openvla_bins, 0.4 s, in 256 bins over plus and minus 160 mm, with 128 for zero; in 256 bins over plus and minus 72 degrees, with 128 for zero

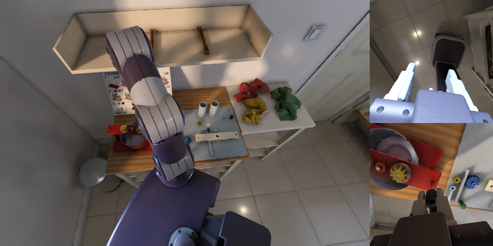R -176 1 795, 0 53 85, 88 -40 24, 21. L -393 463 419, 0 53 85, 40 -78 48, 60. Base. Head -67 58. Camera 893, 0 -53 -85

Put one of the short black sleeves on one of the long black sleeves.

129 132 133 128 128 128 0 128 128 128 128 128 128 163 128 128 128 128 128
